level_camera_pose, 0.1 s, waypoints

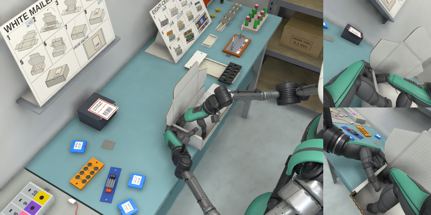R 112 1188 905, -1 99 -15, -98 2 19, 76, tips 15 1 124, 21 93 126, 4 93 126, -13 92 122, -27 94 108. L 74 1147 910, 49 26 83, 86 -4 -50, 68, tips 23 9 123, 15 -105 124, 6 -43 75, -10 -40 66, -22 -39 59. Base. Camera 2062, -1 75 66, 100 1 0
R528797476499599485402502519076t500500500i500500500m500500500r500500500l500500500 L518787477549526583586496450068t500500500i500500500m500500500r500500500l500500500 B500500500

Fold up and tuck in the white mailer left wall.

R528797475500599485402502517078t500500501i506501499r500501500 L521789479549526583586502448066t487497500i502499500m500500504l501500499 B499500500
